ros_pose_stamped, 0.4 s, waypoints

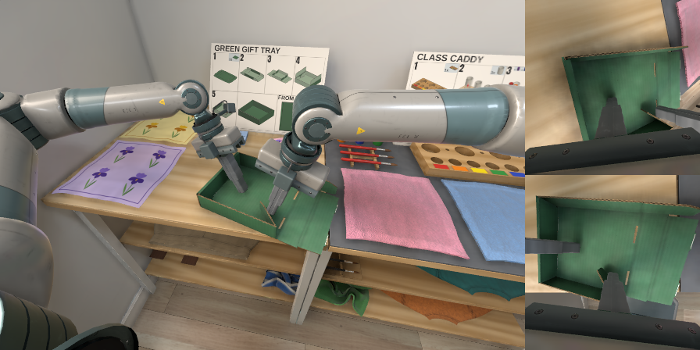R 457 122 41, 2 24 -97, -11 -96 -25, 0. L 517 230 16, -5 -43 -90, -10 -90 43, 0. Base. Head 20 42. Camera 131 30 451, 70 25 -67, 34 -94 0
right_pose: {position: {x: 0.4566, y: 0.1221, z: 0.0414}, orientation: {x: -0.991, y: 0.055, z: -0.006, w: 0.123}}
right_gripper: {position: 0.0000}
left_pose: {position: {x: 0.5168, y: 0.2302, z: 0.0159}, orientation: {x: 0.974, y: -0.055, z: -0.012, w: 0.220}}
left_gripper: {position: 0.0000}
base: {forward: 0.0000, left: 0.0000, turn_left: 0.000}
head: {pan: 0.349, tilt: 0.734}

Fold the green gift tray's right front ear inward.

right_pose: {position: {x: 0.4489, y: 0.1360, z: 0.0734}, orientation: {x: -0.991, y: 0.055, z: -0.006, w: 0.125}}
left_pose: {position: {x: 0.5167, y: 0.2306, z: 0.0071}, orientation: {x: 0.975, y: -0.054, z: -0.014, w: 0.216}}
head: {pan: 0.349, tilt: 0.732}
